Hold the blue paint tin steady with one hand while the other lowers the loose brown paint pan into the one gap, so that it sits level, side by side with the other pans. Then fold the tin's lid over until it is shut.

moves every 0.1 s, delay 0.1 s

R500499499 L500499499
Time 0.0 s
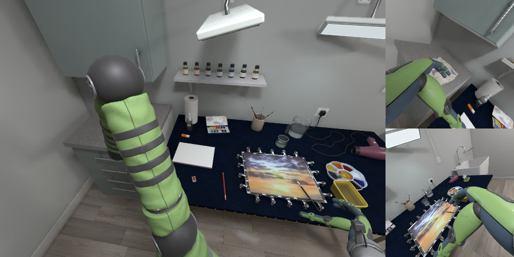C539 R607638315481564574596497527118t515472641i523610644m506610644e576528214 L438643415552553567579498439118t515527641i523390644m506390644e462533330

Lt500501499i500498499
Lt500507496i500491495m500495497
Lt500514492i500483489m500488493
Lt500519486i500482487m500486490
Lt500516488m500485489
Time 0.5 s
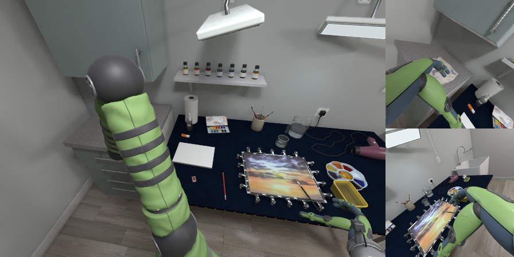C539 R607638315481564574596497527118t515472641i523610644m506610644e575528214 L438643415552553567579498439118t515534637i523382639m506385641e462533330

R500500498 Li500491493m500490492
Lt500504496i500495496m500490493
Lt500502497
Lt500501499i500501501m500499500
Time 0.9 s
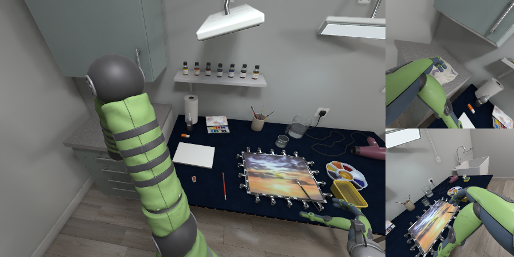C539 R607638315481564574596497527118t515472641i523610644m506610644e576528214 L438643415552553567579498439118t515549626i523367628m506369629e462533330

L502500500501501501500t500494506i500507506m500508507
L506501503501503503500t500489511i500512510m500512510
L513505508502506505500t500489509i500512509m500513509
L520508514503510509500t500491506i500513508m500513508
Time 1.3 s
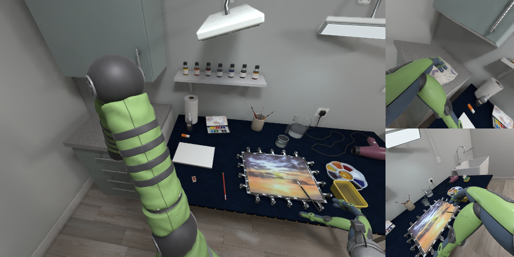C539 R607638315481564574596497527118t515472641i523610644m506610644e576528215 L438643415553553567579499438118t515545630i523372633m506373634e462534331

L527512519504514511500t500490505i500506503m500506503
L533515524505516514500i500505503m500505503
L537517526505518515500t500496502i500501501m500499500
L539517528506519516500t500501500i500505502m500504501
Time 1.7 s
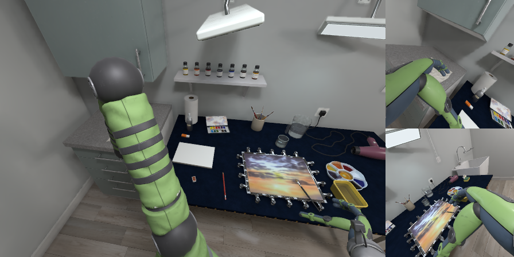C539 R607638315481564574596497527118t515472641i523610644m506610644e576528215 L446647421555557562570509429118t515533638i523383640m506384640e460536335

L539517528506519516500t500506497i500501501m500502501
L539517528506519516500t500501499i500502501
L539517528506519517500t500494503
L539517528506519517500t500496502i500501501
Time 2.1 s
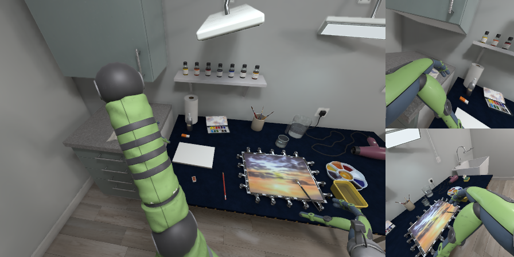C539 R607638315481564574596497527118t515472641i523610644m506610644e576528214 L458653429556563554551524418118t515535637i523386641m506387642e457541343

L539517528506519517500
L540517528506519516500e497519524
L540518528506519516500
L540517528506519516500
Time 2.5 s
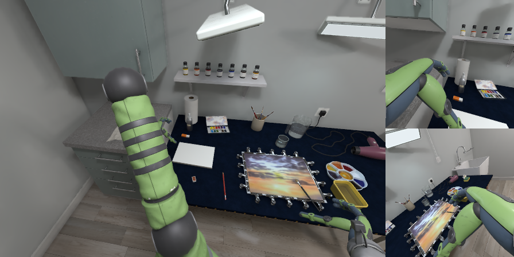C539 R607638315481564574596497527118t515472641i523610644m506610644e576528214 L470659438554570546528537411118t515531639i523387642m506387642e457547350

L540517528506519516500
L540517528506519516500
L540517527506519516500
L540517527506519517500
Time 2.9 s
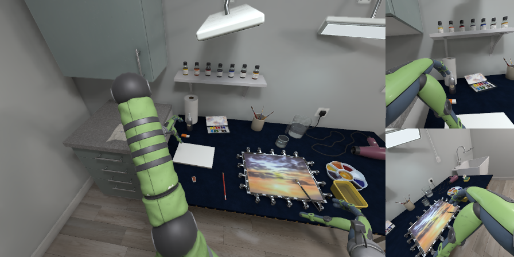C539 R607638315481564574596497527118t515472641i523610644m506610644e576528214 L482665447550577540502545411118t515531639i523387642m506387642e457553358

L540517527506519517500e508521523
L540518527506519517500
L540517528506519516500
L540517527506519516500
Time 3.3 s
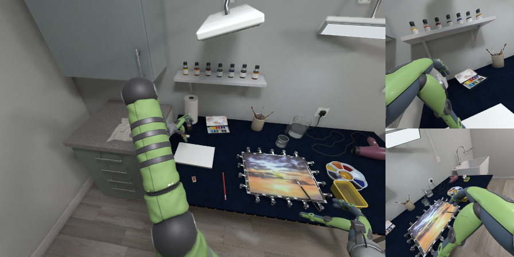C540 R607638315481564574596497527118t515472641i523610644m506610644e576528214 L494672455543583534475548416118t515531639i523387642m506387642e460559365

L540517527506519516500
L540517527506519517500
L540517527506519517500
L541517527506519517500
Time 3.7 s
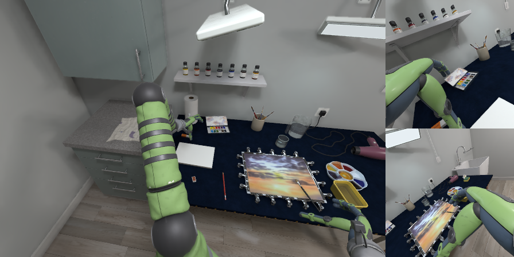C540 R607638315481564574596497527118t515472641i523610644m506610644e576528214 L506678464535588531450546426118t515531639i523387642m506387642e465567372

L541518527506519516500
L541518527506519516500
L540518526506519516500
L540518526506519516500
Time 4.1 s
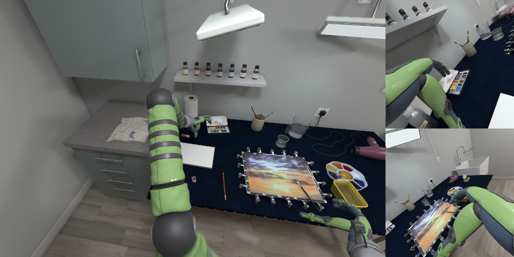C540 R607638315481564574596497527118t515472641i523610644m506610644e575528214 L518684473525592530429539442118t515531639i523387642m506387642e472575379

L541518526506519517500
L541518526506519517500
L541518526506519517500
L541518526506518516500
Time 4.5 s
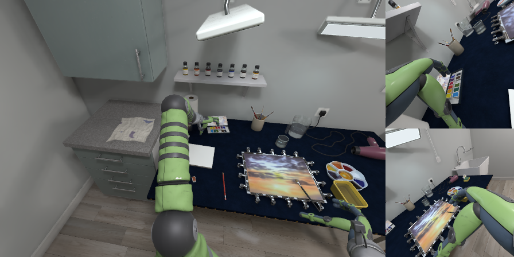C540 R607638315481564574596497527118t515472641i523610644m506610644e575528214 L530691482515594531412527460118t515531639i523387642m506387642e484585385

L539517525506518516500
L537516523506517515500
L531513519505514513500
L524510514504511509500
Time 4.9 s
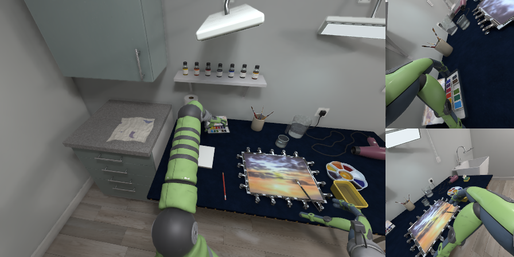C540 R606638315481564574596497527118t515472641i523610644m506610644e575528214 L542697490505594535403513480118t515531639i523387642m506387642e498598389

L515505508503507506500
L508502503
hold
hold
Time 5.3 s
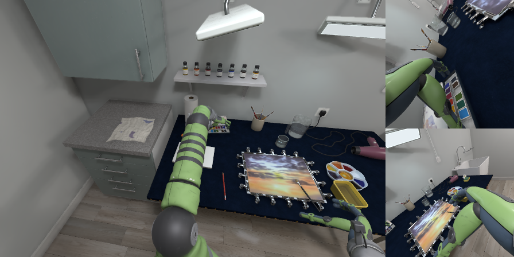C540 R606638315481564574596497527118t515472641i523610644m506610644e575528214 L547700494501593537401505490118t515531639i523387642m506387642e505608390

L500499499500500500500
hold
hold
Lt500501500i500499500m500499500
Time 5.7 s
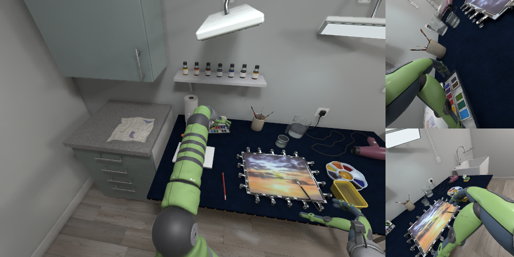C540 R606638315481564574596497527118t515472641i523610644m506610644e575528214 L548700495501593538401505490118t515531639i523387642m506387642e505609390

L501499499t500502499i500497499m500497499
L502501500
L503505501500501500500
L504508502i500500499
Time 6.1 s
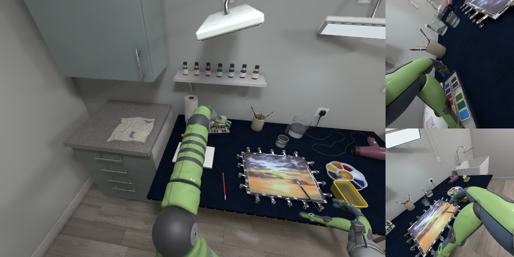C540 R606638315481564574596497527118t515472641i523610644m506610644e575528214 L548700495501593538401505490118t515533638i523384642m506384641e505609390

L504511502
L503512501
L501511500
L500508499
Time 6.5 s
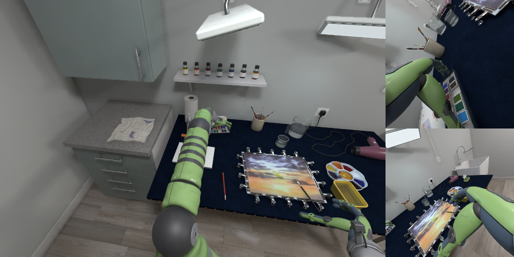C540 R606638315481564574596497527118t515472641i523610644m506610644e575528214 L549704496501593537400505491118t515533638i523384641m506384641e506615390

hold
hold
hold
hold
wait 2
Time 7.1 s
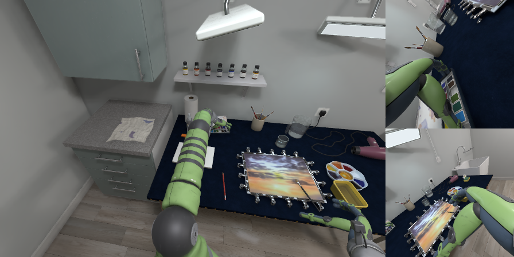C540 R606638315481564574596497527118t515472641i523610644m506610644e575528214 L549706496501593537400505491118t515533638i523384641m506384641e506617390

L500497498
hold
L500496497
hold
hold
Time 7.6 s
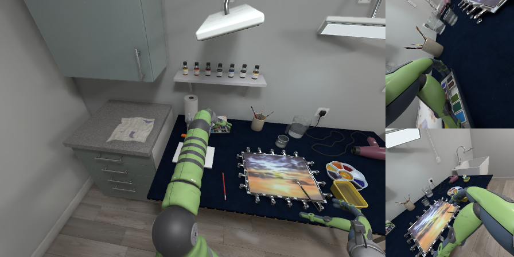C540 R606638315481564574596497527118t515472641i523610644m506610644e575528214 L549706496501593537400505491118t515533638i523384641m506384641e506617390

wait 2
L499499499
L499501499
L499503499
L499504499
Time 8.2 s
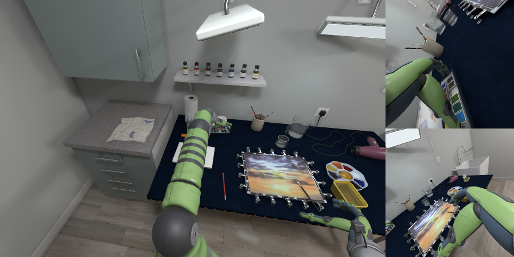C540 R606638315481564574596497527118t515472641i523610644m506610644e575528214 L549705496501593537400505491118t515533638i523384641m506384641e506616390

L500505499
L500505498
L500505498
L500504498
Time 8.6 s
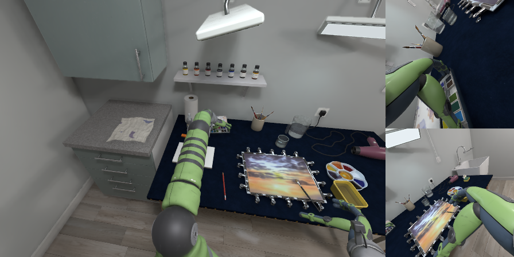C540 R606638315481564574596497527118t515472641i523610644m506610644e575528214 L549707496501593537400505491118t515533638i523384641m506384641e506618391

hold
hold
hold
hold
L500497497500501500500
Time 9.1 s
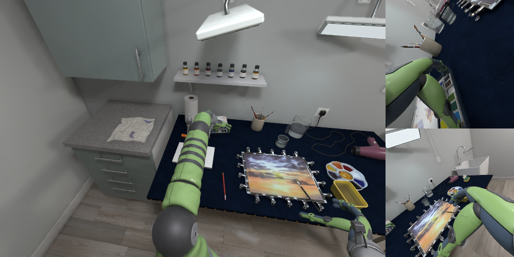C540 R606638315481564574596497527118t515472641i523610644m506610644e575528214 L549709496501593537400505491118t515533638i523384641m506384641e506619391

L501496495
L501496490500503500500t501500500
L501497485500505500500
L500497478500509500500
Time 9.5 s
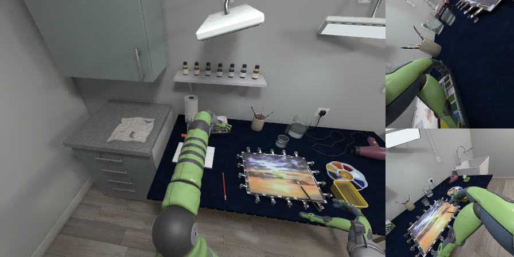C540 R606638315481564574596497527118t515472641i523610644m506610644e575528214 L550708494501593537400504493118t515533638i522385641m506384641e506618390

L499497472500511500500i501499500
L499498467500513499500
L499498464500514499500
L500498462500515499500
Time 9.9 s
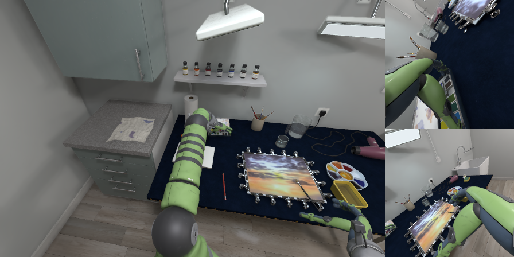C540 R606638315481564574596497527118t515472641i523610644m506610644e575528214 L550708486506593537400505504118t515533638i523384641m506384641e504610390

L500498461500516500500
L499498461500516500500e494479497
L499498462500516500500
L499498462499516500500
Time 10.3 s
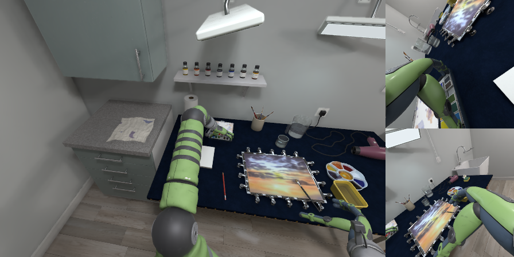C540 R606638315481564574596497527118t515472641i523610644m506610644e575528214 L550708475512592536402505521118t515533638i523384641m506384641e500602389

L499499462499516500500
L498499464499515500500
L499499466500514500500t500500499i501499500
L499498470500512500500
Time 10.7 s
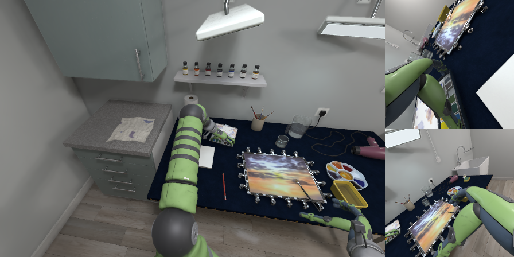C540 R606638315481564574596497527118t515472641i523610644m506610644e575528214 L550708464518593533407505537118t515533638i523384641m506384641e498596388

L500498475500510500500
L499499481500507500500
L499498487500505500500
L500496492t500500501i502499499
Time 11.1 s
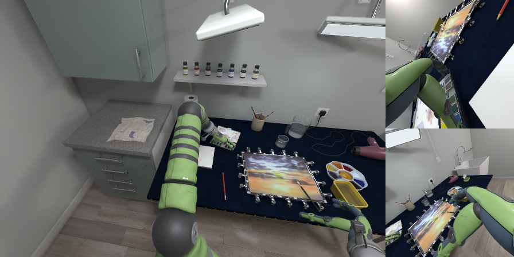C540 R606638315481564574596497527118t515472641i523610644m506610644e575528214 L550708456521592531411505546118t515533637i523384641m506384641e497593387

L501492496
L501485499
L501480501500501500500
L501480501i499500500
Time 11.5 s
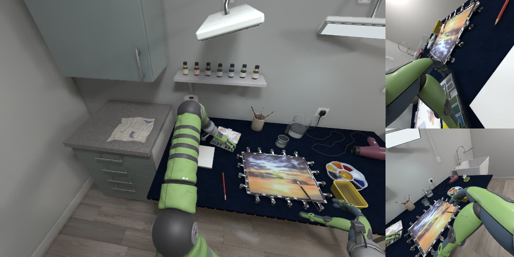C540 R606638315481564574596497527118t515472641i523610644m506610644e575528214 L551706455522593531412505547118t515533638i525383640m506384641e496591387

L501483501
L500489500
hold
hold
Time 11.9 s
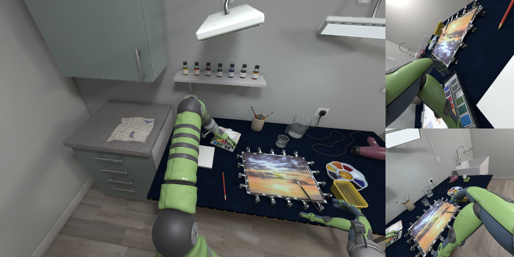C540 R606638315481564574596497527118t515472641i523610644m506610644e575528214 L551701456522593531412505548118t515533638i524384640m506384641e497588386

hold
hold
L497494495t500494503i500505503m500507503
L492489489t500489505i500511504m500512503
L484482478499498501500t500488504i500512503m500513502
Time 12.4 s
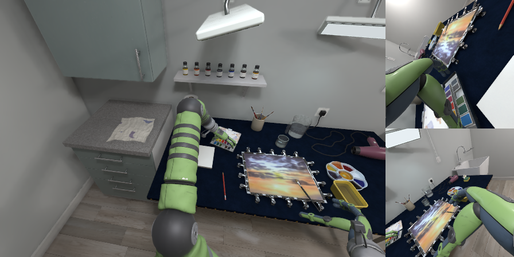C540 R606638315481564574596497527118t515472641i523610644m506610644e575528214 L551700455522593531412505548118t515530639i524386642m506387643e496587386

L475479467498495502500t500491502i500511501m500511500
L467483456495490503500i500511500m500512500e482456479
L461490448492485504500t500494500i500512500m500512500e480456477
L457498442490481504500t500494503i500505500m500505500e479460477
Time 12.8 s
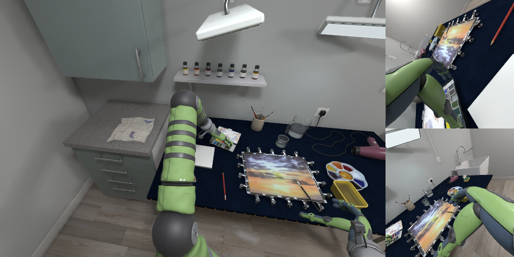C540 R606638315481564574596497527118t515472641i523610644m506610644e575528214 L543695446518594530409505542102t515519643i523401644m506403644e492577381

L455502441489479505500t500494500i500505500m500504500
L455504440489478505500t500494500i500503500
L455504440489478506500t500494502i500502500m500501500
L455504439489478506500t500488504i499507500m500504500
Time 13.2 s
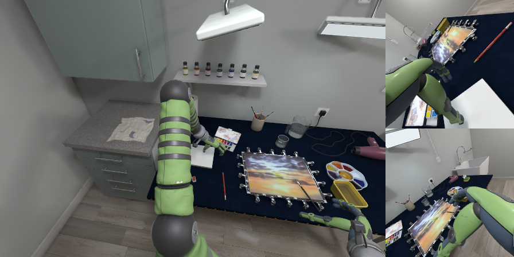C540 R606638315481564574596497527118t515472641i523610644m506610644e575528214 L529696428508597522402503521090t515514646i523408644m506409644e485565374

L454504440489478506500t500496498i500501500m500501500
L454505440488478505500t500496500i499505500m500503500
L455505441488478505500t500506496i500497500m500498500
L457505444489479505500t500502498
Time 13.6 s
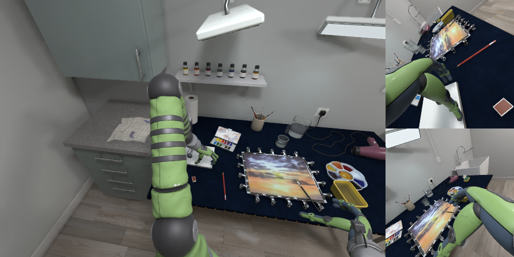C539 R606638315481564574596497527118t515472641i523610644m506610644e575528214 L514698409498599511400499497080t515507645i523412644m506411644e478557368

L461504449490481505500m500498500
L469503459493485504500
L477502470494489503500
L487501482
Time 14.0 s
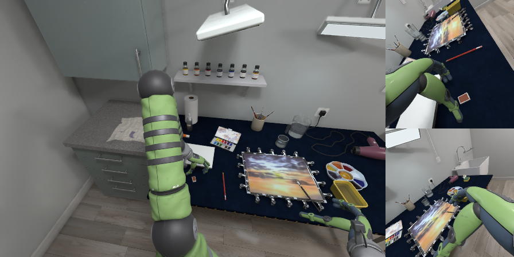C539 R607638315481564574596497527118t515472641i523610644m506610644e575528214 L503700393493600500403493477085t515509643i523409644m506409644e473553363

L493500491498497501500
hold
L499499498
hold
hold
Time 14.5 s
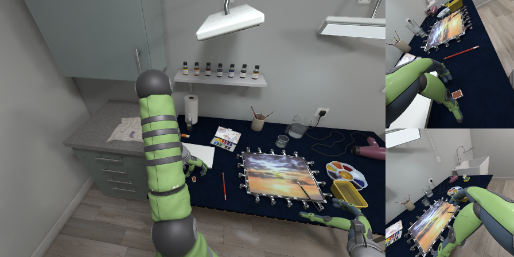C539 R607638315481564574596497527118t515472641i523610644m506610644e575528214 L500700390492600497404491474085t515509643i523409644m506409644e472552362

L500501499t500496501i500505500m500506500
L501505499t500490502i500511500m500511500
L502510500t500490502i500512500m500512500
L502514501t500491501i500512500m500512500
L502513501501499500500t500489501i500512500m500512500
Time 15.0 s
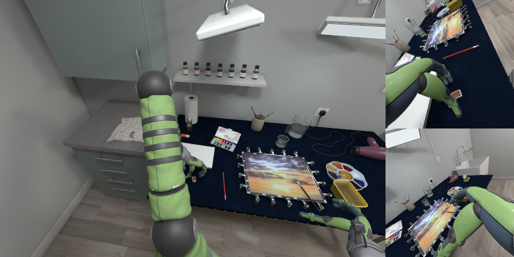C539 R607638315481564574596497527118t515472641i523610644m506610644e575528214 L501702390492600497404491474065t515500645i523420644m506420644e472553363

L502511500t500489501i500512500m500512500
Lt500488501i500505500m500505500
L501503499t500495500i500504500m500504500
Lt500499500i500501500m500501500
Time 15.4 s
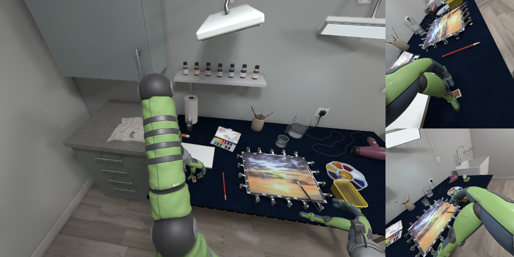C540 R607638315481564574596497527118t515472641i523610644m506610644e575528214 L501705390491600498404491473041t515487646i523432644m506432644e472556366

Lt500496501i500506499m500504500
Lt499499500i500501500m501500500
Lt500495500i500503499m500501499
Lt500500499i500498500m500499500
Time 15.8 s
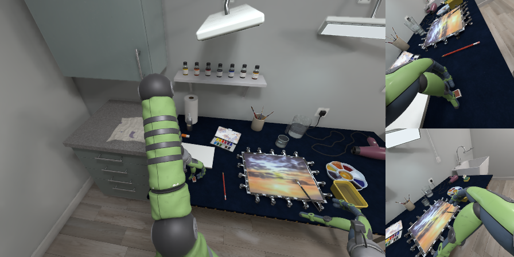C539 R607638315481564574596497527118t515472641i523610644m506610644e575528214 L501706391492600498404491473035t515484647i523435644m506434644e472556366

L500501499
L500502499t500502500
L499504499
L499505499
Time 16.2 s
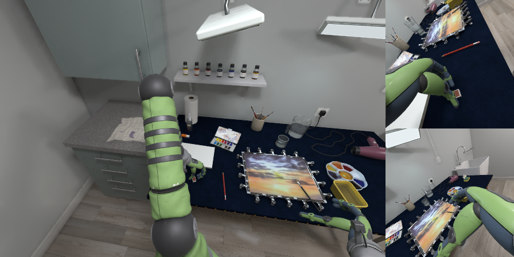C539 R607638315481564574596497527118t515472641i523610644m506610644e575528214 L501706391492600498404491473035t515483647i523434643m506434644e472557366

L499505498
L500505498
L500505498
L500505499
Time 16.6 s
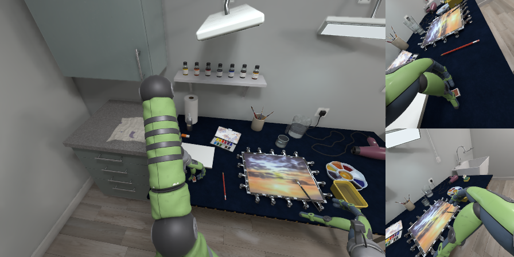C539 R607638315481564574596497527118t515472641i523610644m506610644e575528214 L501708390492600498404491473036t515485647i523434643m506434644e472558368

L500499499
Li500499501
hold
hold
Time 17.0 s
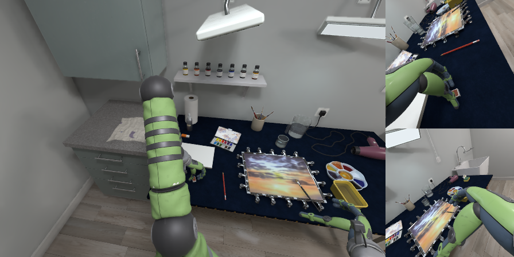C539 R607638315481564574596497527118t515472641i523610644m506610644e575528215 L501708391492600498404492473035t515485647i523435643m506434644e472559368

L499499499i500498501
hold
Lt500499500i501499501m500501500
L499498499t500493500i500506500m500507500
L499497500t500488500i500511500m500512500
Lt500497500i500503499m500501499
Lt500492500i499505498m500502499
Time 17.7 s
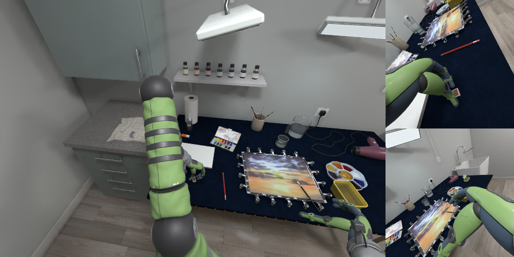C539 R607638315481564574596497527118t515472641i523610644m506610644e575528214 L501708391492600498404491473024t515479647i523439644m506440644e472558368

Lt500490500i499505498m500502499
Lt500489500
Li500506499m500504499
L500499499t501492500m500504499
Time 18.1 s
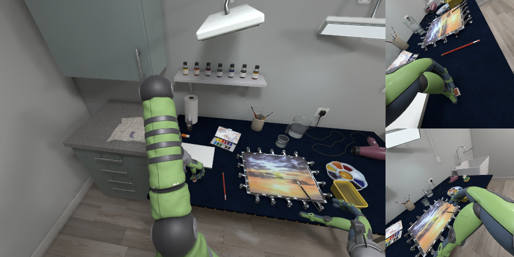C539 R607638315481564574596497527118t515472641i523610644m506610644e575528214 L501708391492600498404491473017t515474647i523443643m506441643e472558368

Lt501491500i499506499
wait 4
L499500499
hold
hold
Rt502501500i500501500
Rt522516505i501512496m500506500
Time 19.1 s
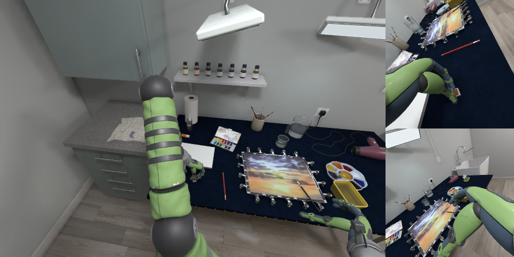C539 R607638315481564574596497527118t515472641i523610644m506610644e575528214 L501708391492600498404491473016t515474647i523444644m506442643e472558368

Rt560552497i502531487m499526498 L500500499
Rt572591476i502534483m499543490
Rt543615451i502533479m498547482
Rt492602446i502523481m499536479
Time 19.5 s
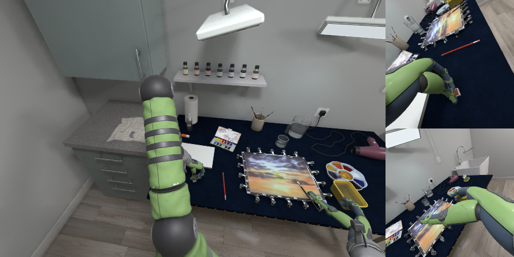C539 R607638315481564574596497527091t586537631i525642630m505645639e575528215 L501708391492600498404491473016t515474647i523444644m506442643e472558368

Ri502516485m499520485
Rm500509491
Rt488508497
R499500500 L500498499500501500500
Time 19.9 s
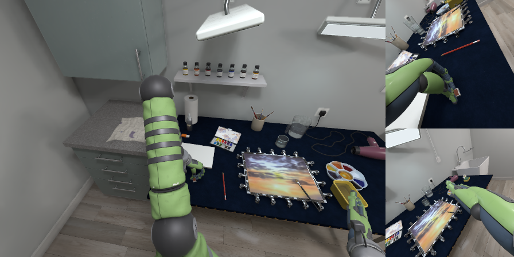C539 R607638315481564574596497527033t567619586i527662612m504673620e575528215 L501708391492600498404491473016t515474647i523444644m506442643e472558368

R496504504499498498500 L500493500
R492510512498495496500 L503486504
R486519523496491493500 L509475511500503500500
R481527533494488491500 L517470520500506500500
